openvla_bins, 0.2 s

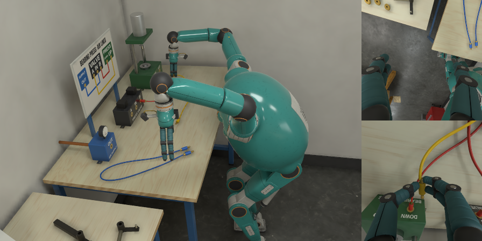R -40 -284 2330, 1 83 56, -4 56 -83, 7, tips 0 -13 144, 12 10 146, -12 13 146. L -38 77 1324, 10 82 56, 5 -57 82, 126, tips 0 75 145, 12 -74 147, -12 -74 147. Base. Camera 1989, -10 -82 -56

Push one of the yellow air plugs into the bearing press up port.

132 106 164 132 151 145 0 128 128 128 128 128 128 128 128 128 128 128 128 128 128 128 255 128 128 128 128 128 128 128 128 128 128 128 128
